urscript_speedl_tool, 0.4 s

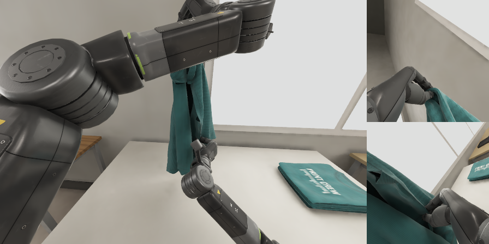R 68 305 474, -34 11 93, 93 -7 35, 0, tips 15 36 126, 21 49 125, 4 52 126, -12 47 122, -28 49 109. L 24 -86 479, -44 36 82, 16 93 -32, 0, tips 15 -38 125, 21 -52 126, 4 -54 126, -13 -47 122, -28 -49 109. Base. Head 5 24. Camera 1457, 0 42 91, 100 0 0

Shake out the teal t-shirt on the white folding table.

speedl(in_tool([0.021, 0.047, -0.026, 0.07, -0.12, -0.25]), a=5) # right
rq_move(255) # right
set_thumb([0.000, 0.000, 0.000]) # right
set_index([0.000, 0.000, 0.000]) # right
set_middle([0.000, 0.000, 0.000]) # right
set_ring([0.000, 0.000, 0.000]) # right
set_little([0.000, 0.000, 0.000]) # right
speedl(in_tool([-0.046, -0.017, 0.025, -0.08, 0.12, 0.08]), a=5) # left
rq_move(255) # left
set_thumb([0.000, 0.000, 0.000]) # left
set_index([0.000, 0.000, 0.000]) # left
set_middle([0.000, 0.000, 0.000]) # left
set_ring([0.000, 0.000, 0.000]) # left
set_little([0.000, 0.000, 0.000]) # left
set_base([0.000, 0.000, 0.000])
set_head([0.00, 0.00])
